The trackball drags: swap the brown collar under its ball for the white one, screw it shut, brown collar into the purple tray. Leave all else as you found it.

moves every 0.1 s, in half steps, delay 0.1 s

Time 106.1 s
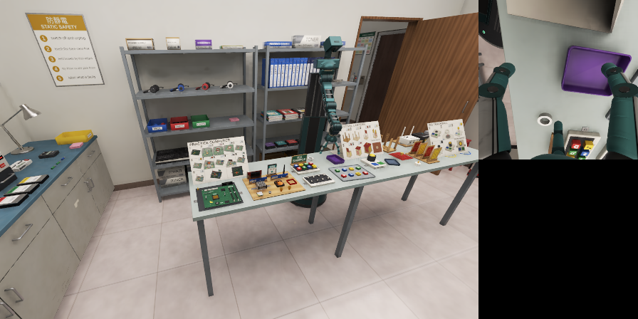C527 R692687641500600500490500400148t500416653i573542653m427542653e696604684

hold
R494500500500510500500t500506500i495497500m505497500
R485500502500528500500t500512500i490494500m510494500
R476500503503542499500t500511500i490494500m510494500
R473500504503550499500t500509500i491495500m509495500
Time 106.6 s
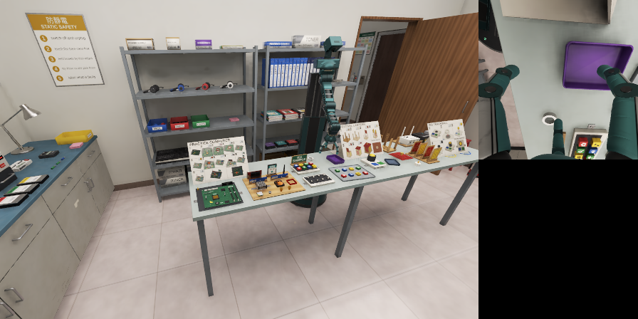C527 R690687641500600500482500402139t500422653i567539653m433539653e695604684

R470498501503554499500t500506500i491495500m509495500
R469502505503556499500t500505500i491495500m509495500
R470498501501556498500t500505500i491495500m509495500
R472502504501556498500t500507500i491495500m509495500
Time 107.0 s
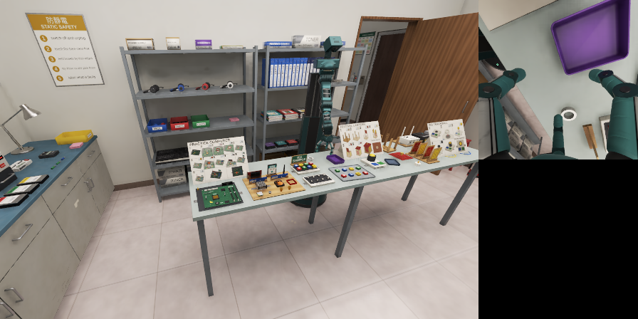C527 R684687641501600502446502416114t500433653i556532653m444532653e688602683

R470500501500556500500t500508500i490494500m510494500
R470500501500556500500t500508500i490494500m510494500
R471502499501556498500t500508500i490494500m510494500
R471502499501556498500t500508500i490494500m510494500
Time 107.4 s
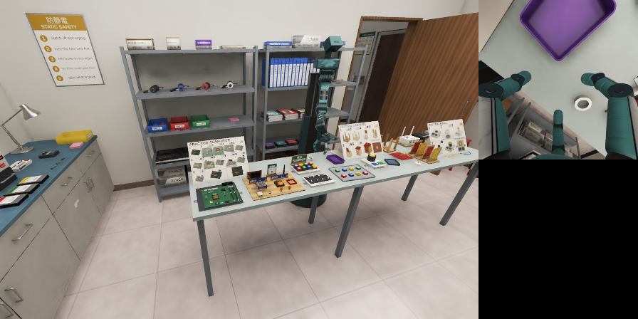C527 R677687642502600502414503449087t500443653i543525653m457525653e682609690

R471502499500554500500t500508500i495497500m505497500
R471504499500554500500t500509500i495497500m505497500
R471504497500556500500t500512500
R471506497499556502500t500504499i493496498m507496498
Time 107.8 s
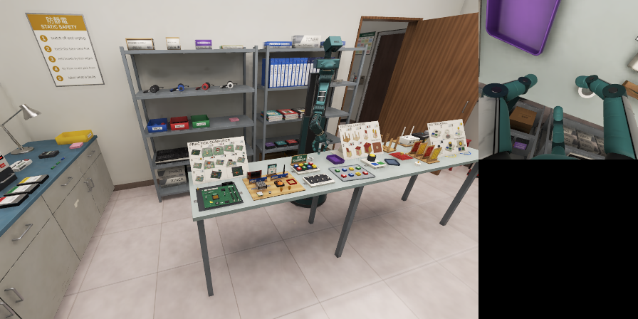C527 R672688641503600501402504482070t500452653i536521653m464521653e678614696

R472506495499556502500t500512497i482490494m518490494
R473508493499556502500t500502500i499500500m501500500
R471510493499556502500t500502501i506503502m494503502
R471512493499554502500
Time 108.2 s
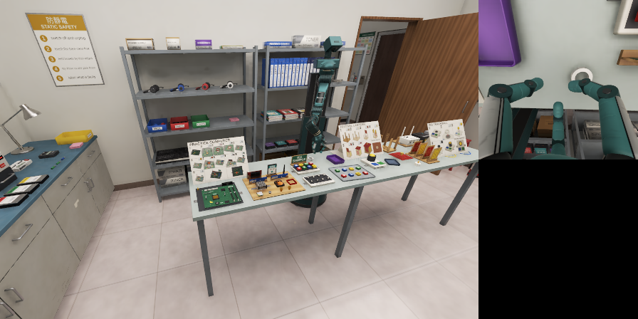C527 R666689640503600500403503523045t500463651i524514650m476514650e677619702

R471512491499554502500
R472514489499556502500
R473518487499556502500
R473520485501556503500
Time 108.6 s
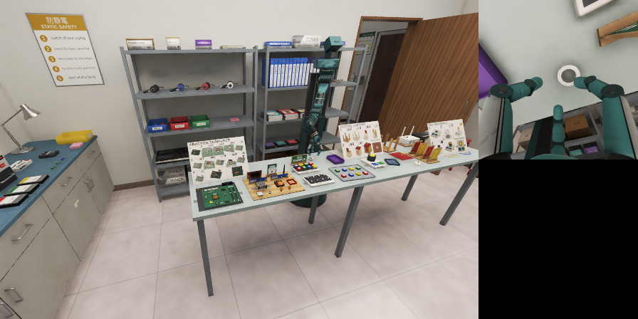C527 R659692638501600499423502564060t500462653i533519653m467519653e677622706

R477520486501548503500
R483518488501538503500
R488512492499526502500
R494506494499514502500
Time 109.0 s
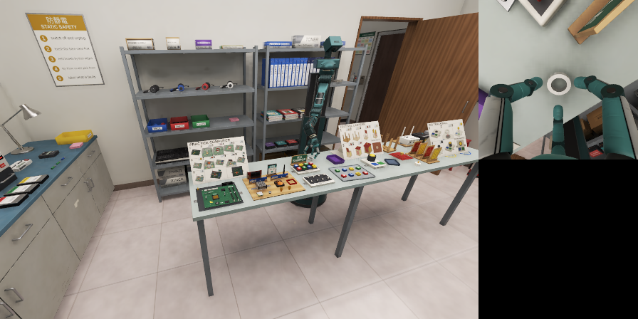C527 R655696635500600500448500585060t500462653i533519653m467519653e677622706

hold
R500500500500500500500
hold
R500500500
hold
R502506501
R502516501t500501500i499499500m501499500
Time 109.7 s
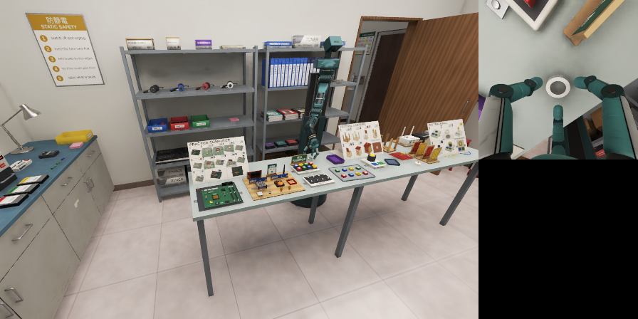C527 R654697635500600500451500587060t500462653i533519653m467519653e677622706

R502522501t500503499i497498499m503498499
R500522500t500507499i492495498m508495498
R500516500t500502499i497498499m503498499
Rt500506499i493496498m507496498
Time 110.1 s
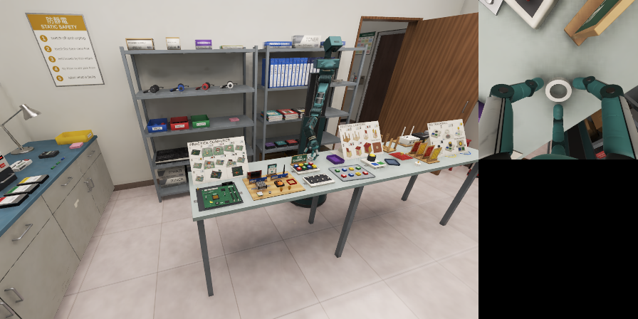C527 R654701635500600500451500587053t500465652i530517652m470517652e676620704

Rt500498501i503502501m497502501
Rt500499501i502501501m498501501
Rt500503500i498499501m502499501
Rt500505500i492496501m507496501
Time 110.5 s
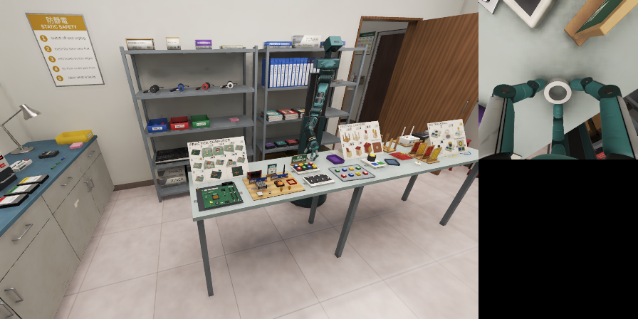C527 R654702635500600500451500587050t500466652i529516652m471516652e676620704

Rt500505500i496498500m504498500
Rt500501500i499500500m501500500
Rt500504498i495497497m506497497
Rt500508497i489493495m511493495
Rt500511496i486492494m514492494
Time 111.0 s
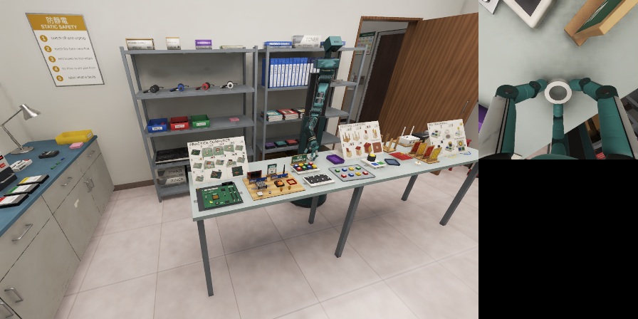C527 R654702635500600500451500587043t500470652i526515653m474515653e676620704

hold
hold
R500472500
R503444505500502500500
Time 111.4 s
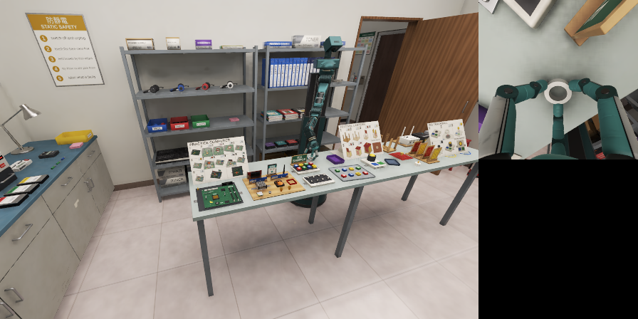C527 R654702635500600500451500587040t500471652i524514652m476514652e676620704

R511436524500510500500
R522438543500518500500
R531440560500526500500
R539438575502532501500
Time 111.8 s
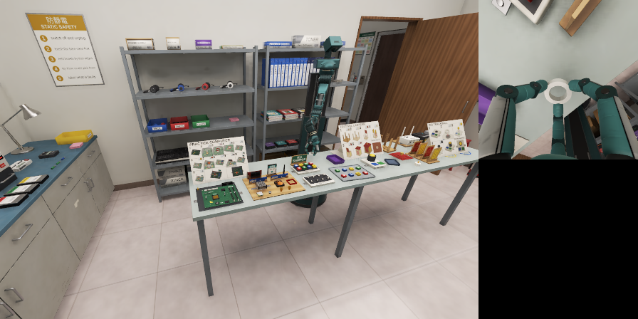C527 R656690639500600499457500590040t500471652i524514652m476514652e681628713

R544440585503536499500
R544440587503538499500
R539448577503534499500
R529462555500526500500
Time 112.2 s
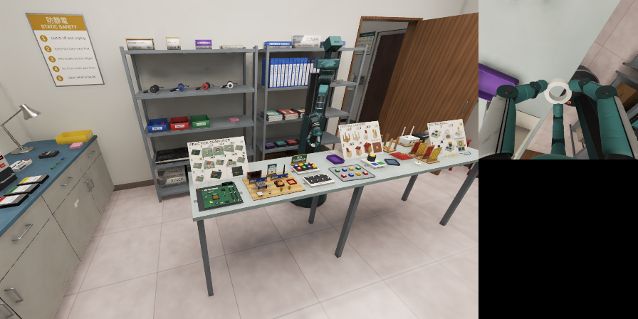C527 R665676656500600500480500598040t500471652i524514652m476514652e691638729

R519478533500516500500
R509490518503508499500
R503496505
hold
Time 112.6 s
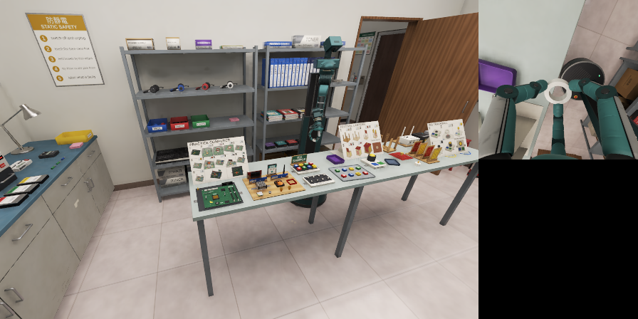C527 R669671665500600499494501600040t500471652i524514652m476514652e695640736

hold
hold
hold
B500500496
B500500488
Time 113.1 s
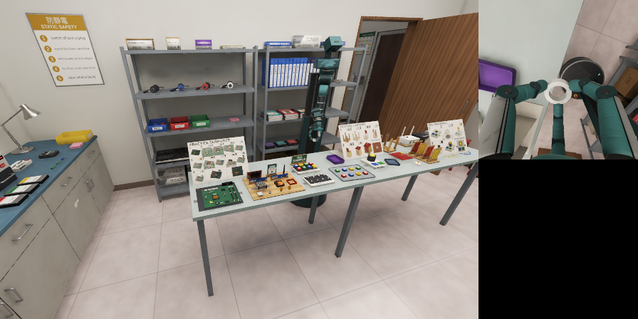C527 R669671665500600500494500600040t500471652i524514652m476514652e695640736

B500500478
R498500501 B500500469
B500500461
B500500454
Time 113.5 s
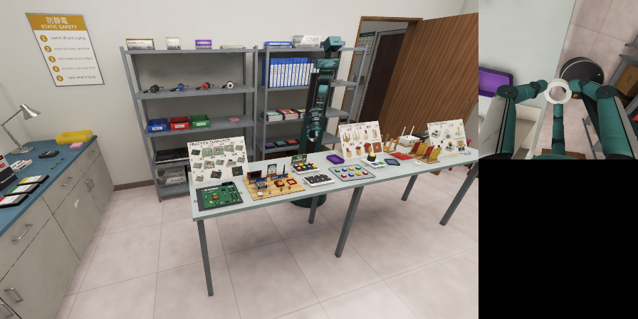C527 R663671667500600500499500600040t500471652i524514652m476514652e693640737

B500500447
B500500440
R498500500 B500500434
B500500429
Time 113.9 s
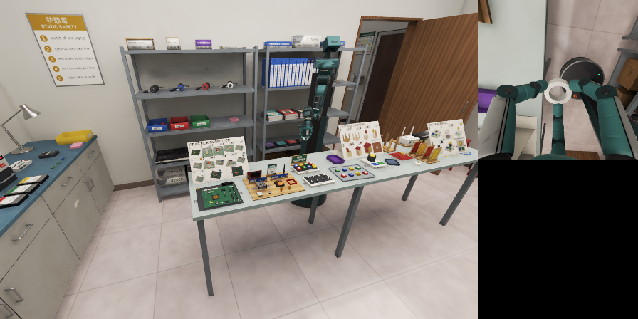C527 R647671675500600500515500599040t500471652i524514652m476514652e687640739

B500500425
B500500420
B500500417
B500500416
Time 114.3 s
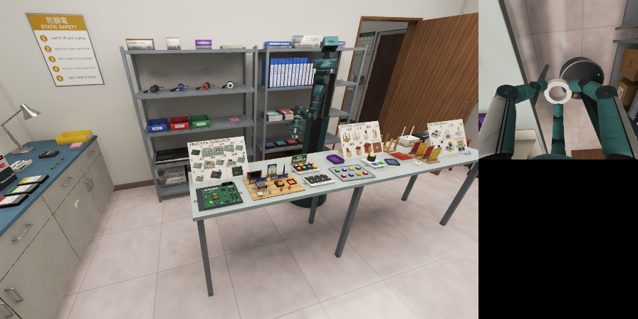C527 R627671690500600500536500593040t500471652i524514652m476514652e680640744

B500500415
R500500502 B500500415
B500500416
B500500418
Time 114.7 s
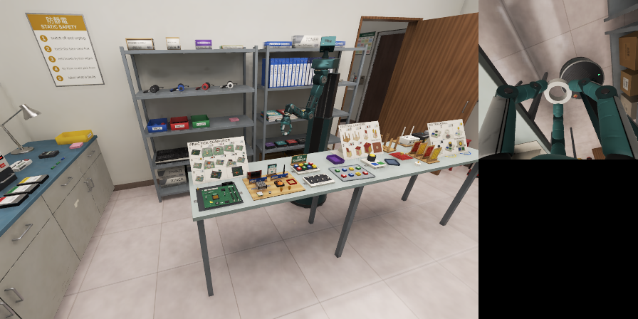C527 R609671712500600500558500582040t500471652i524514652m476514652e673640751

B500500421
B500500425
B500500429
B500500434
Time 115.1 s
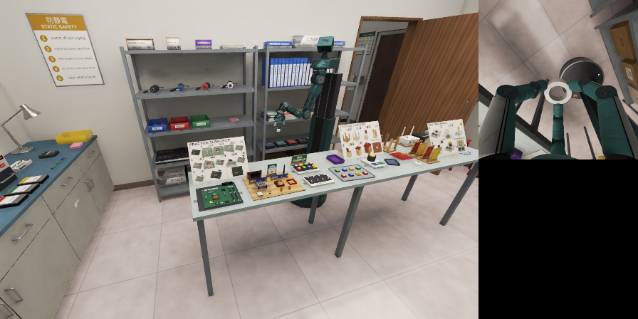C527 R597671737500600500575500566040t500471652i524514652m476514652e669640760

B500500441
R500500497 B500500448
B500500456
B500500463
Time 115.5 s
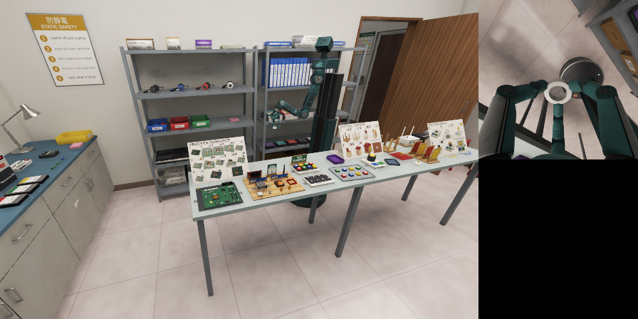C527 R592671757500600500586500552040t500471652i524514652m476514652e667640767

B500500471
B500500480
B500500489
R500498497
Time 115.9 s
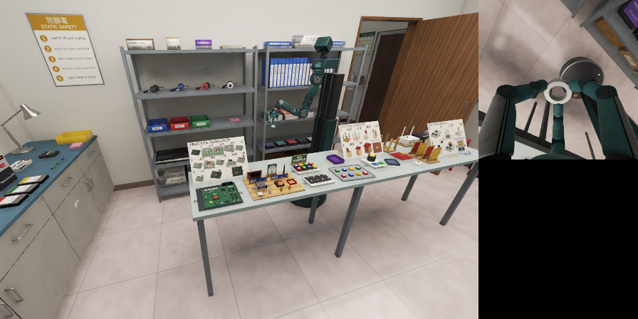C527 R591671766500600500590500544040t500471652i524514652m476514652e667640770

B503500500
B507500501
B511500501
R497502500 B515500501
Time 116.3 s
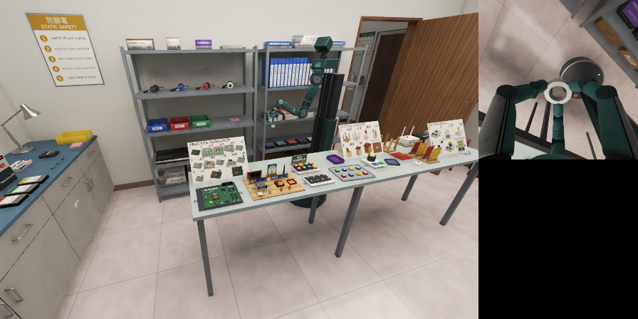C527 R590670767500600500590500543040t500471652i524514652m476514652e665640770

B519500500
B522500500
B526500500
B530500500
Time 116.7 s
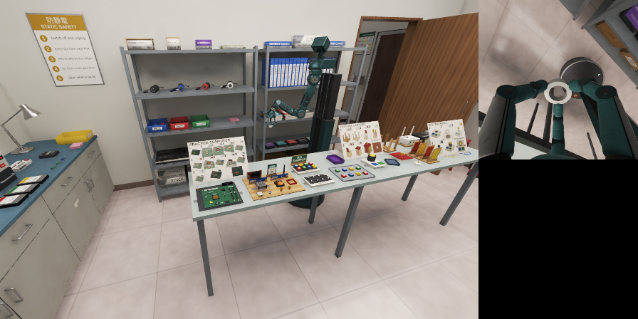C527 R583670765500600500590500543040t500471652i524514652m476514652e658640768

B533500500
B536500500
B540500500
B543500500
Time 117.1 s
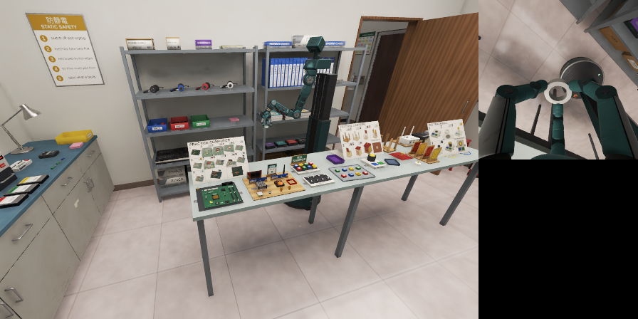C527 R570670761500600500590500543040t500471652i524514652m476514652e645640764

B547500500
B550500500
B553500499
B555500499
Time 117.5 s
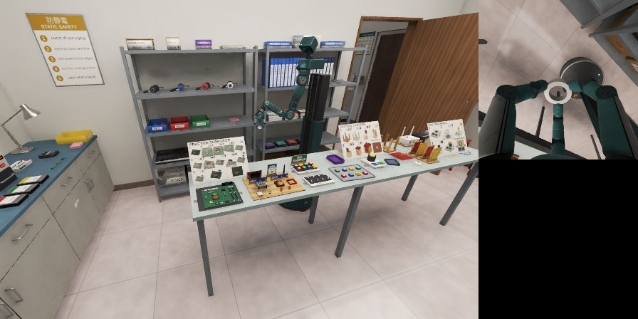C527 R554670756500600500590500543040t500471652i524514652m476514652e627640758

Ri488492495m512492495 B558500500
B561500500
B563500500
B565500500
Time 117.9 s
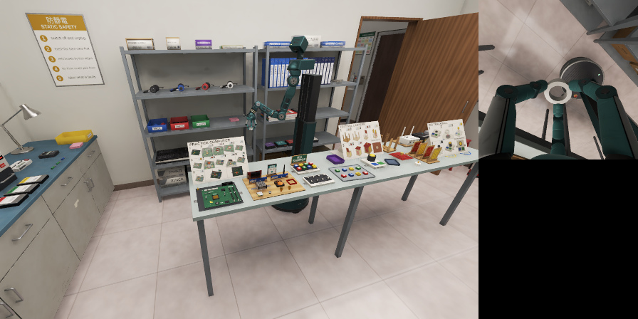C527 R531670750500600500590500543040t500471652i524514652m476514652e603640751

B567500500
B569500500
B571500500
B573500500
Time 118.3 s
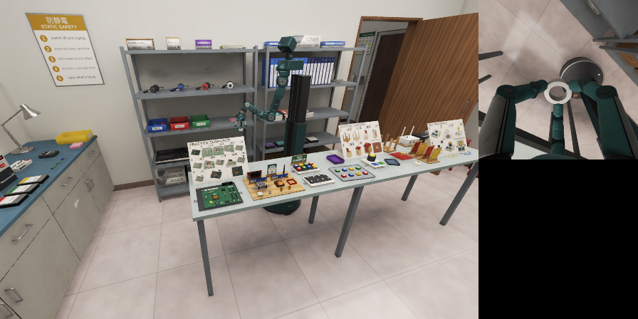C527 R501670741500600500590500543040t500471652i524514652m476514652e576640743

B574500499
Ri488492495m512492495 B575500499
Ri488492495m512492495 B576500500
Ri488492495m512492495 B578500500
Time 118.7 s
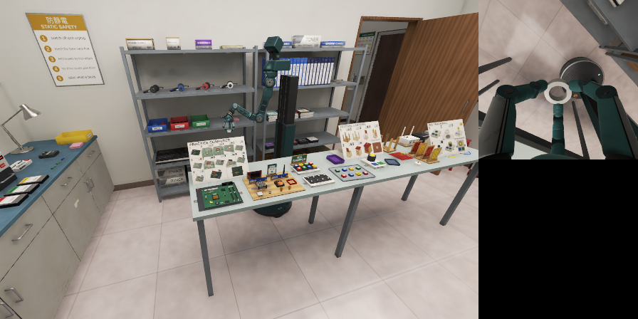C527 R471671732500600500590500543040t500471652i524514652m476514652e546640734

Ri488492495m512492495 B578500500
Ri488492495m512492495 B578500500
Ri488492495m512492495 B578500500
Ri488492495m512492495 B579500500
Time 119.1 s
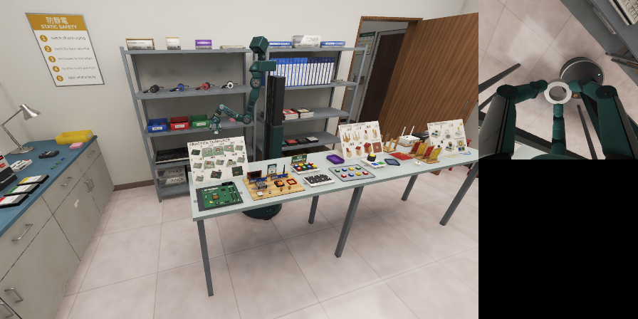C527 R439671722500600500590500543040t500471652i524514652m476514652e515640725

Ri488492495m512492495 B579500499
Ri488492495m512492495 B578500499
Ri488492495m512492495 B578500500
Ri488492495m512492495 B577500500
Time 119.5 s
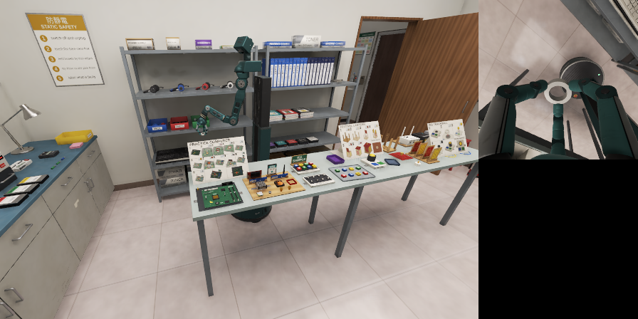C527 R407671713500600500590500543040t500471652i524514652m476514652e483640716

Ri488492495m512492495 B577500500
Ri488492495m512492495 B575500500
Ri488492495m512492495 B574500500
Ri488492495m512492495 B572500500
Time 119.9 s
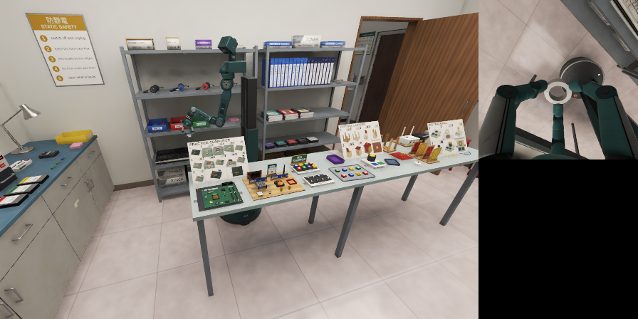C527 R376671704500600500590500543040t500471652i524514652m476514652e452640707

Ri488491495m512492495 B571500499
Ri488491495m512492495 B569500500
Ri488491495m512492495 B567500500
Ri488492495m512492495 B566500500
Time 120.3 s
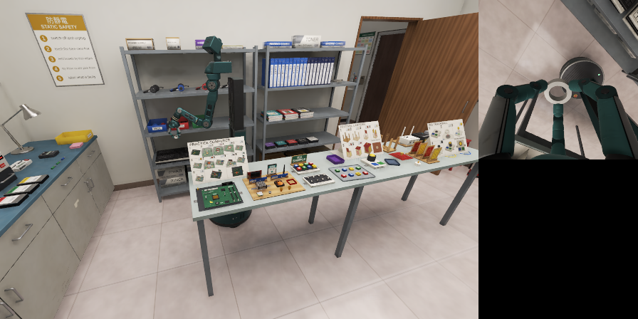C527 R350671697500600500590500543040t500471652i524514652m476514652e423640698

Ri488492495m512492495 B563500499
Ri488491495m512492495 B560500500
Ri488491495m512492495 B558500500
Ri488491495m512492495 B556500500
